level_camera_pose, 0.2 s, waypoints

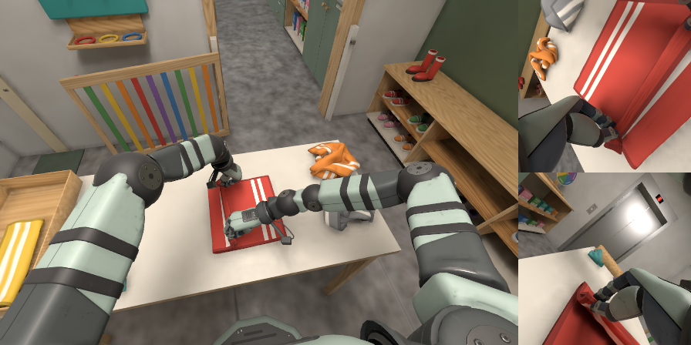R -79 649 269, -44 89 -9, -88 -45 -17, 0, tips 13 29 105, 19 43 106, 7 42 106, -11 38 102. L -116 651 455, -47 88 8, -87 -44 -24, 0, tips 14 -30 105, 18 -43 106, 7 -41 105, -10 -38 102. Base. Head -10 52. Camera 693, 0 79 61, 100 0 0
R480662317456589491412455483000t500500500i500500500m500500500r500500500 L471663364453588508413456476000t500500500i500500500m500500500r500500500 B500500500 E500500

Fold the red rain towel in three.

R482664317454589491413453483000t503532484i496480490m497491495 L473665364452587509414456476000t503467483i497519491m497509495 E501500
